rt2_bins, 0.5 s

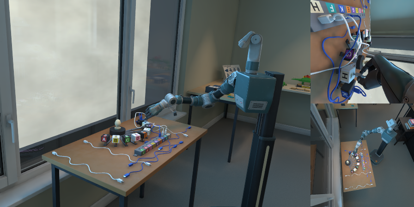R 648 -272 98, 62 -39 -68, 53 85 -1, 0, tips 17 36 124, 16 59 125, 7 45 62, -10 43 56, -22 42 51. Base. Camera 745 1562 714, -8 -96 -26, -100 6 7

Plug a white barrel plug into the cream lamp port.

0 128 128 128 128 128 128 255 129 138 123 130 118 122 128 128 128 128 128 128 128 128 128 128 128 128
